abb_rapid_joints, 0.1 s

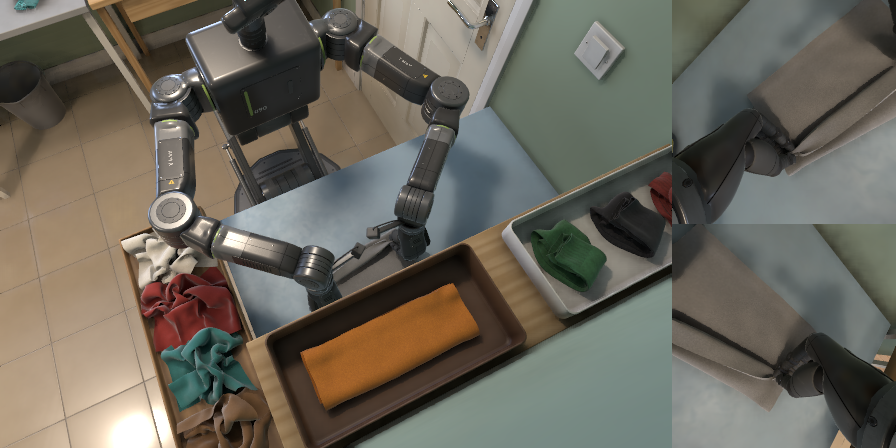R joints 102 21 -95 68 -91 83 -135, 580 -100 28, -51 -2 -86, 86 3 -51, 0, tips 14 44 123, 22 49 125, 3 52 126, -12 47 122, -28 49 109. L joints 94 26 -81 77 79 -91 52, 557 117 28, -50 -1 -86, -86 -2 50, 1, tips 17 -35 125, 22 -52 126, 3 -50 125, -12 -48 122, -28 -49 110. Torso joints 193. Base. Camera 841 -172 1043, -36 16 -92, 46 89 -3
T_ROB_R: MoveAbsJ [101.7,20.9,-94.6,67.8,-90.6,83.2,-134.8], vmax, fine, tool0;
T_ROB_R: g_MoveTo 0.0;
T_ROB_R: Set_thumb [14.1,43.7,123.2];
T_ROB_R: Set_index [21.5,48.8,125.2];
T_ROB_R: Set_middle [3.3,52.0,125.7];
T_ROB_R: Set_ring [-12.4,47.2,121.8];
T_ROB_R: Set_little [-27.8,49.3,109.2];
T_ROB_L: MoveAbsJ [93.9,26.4,-81.3,77.3,79.1,-91.3,51.5], vmax, fine, tool0;
T_ROB_L: g_MoveTo 1.0;
T_ROB_L: Set_thumb [16.8,-34.6,125.5];
T_ROB_L: Set_index [22.4,-51.5,126.1];
T_ROB_L: Set_middle [3.3,-49.7,125.5];
T_ROB_L: Set_ring [-12.3,-47.5,121.7];
T_ROB_L: Set_little [-27.8,-49.2,109.6];
Set_torso [192.6];
Set_base [0.0,0.0,0.0];

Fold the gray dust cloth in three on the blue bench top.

T_ROB_R: MoveAbsJ [102.1,22.0,-94.8,70.2,-92.4,81.5,-133.2], vmax, fine, tool0;
T_ROB_R: g_MoveTo 8.6;
T_ROB_R: Set_thumb [15.1,28.7,125.2];
T_ROB_R: Set_index [22.5,64.8,126.2];
T_ROB_R: Set_middle [4.3,65.0,125.7];
T_ROB_R: Set_ring [-13.4,66.2,122.8];
T_ROB_R: Set_little [-28.8,68.3,110.3];
T_ROB_L: MoveAbsJ [94.1,26.9,-81.4,78.7,77.5,-90.2,52.5], vmax, fine, tool0;
T_ROB_L: g_MoveTo 7.1;
T_ROB_L: Set_thumb [14.8,-29.6,123.5];
T_ROB_L: Set_index [21.4,-63.5,126.1];
T_ROB_L: Set_middle [4.3,-64.7,125.5];
T_ROB_L: Set_ring [-13.3,-69.5,123.7];
T_ROB_L: Set_little [-28.8,-67.2,110.6];
Set_base [0.2,0.0,0.0];
